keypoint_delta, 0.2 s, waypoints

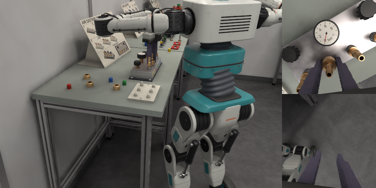R 624 362 1626, 0 100 0, 93 0 37, 40. L 70 459 1388, 0 100 0, 58 0 82, 36. Base. Camera 1390, 1 43 90, 100 -2 0

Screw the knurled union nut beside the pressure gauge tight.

R500500500 L500500501506500475497500524 B500500500
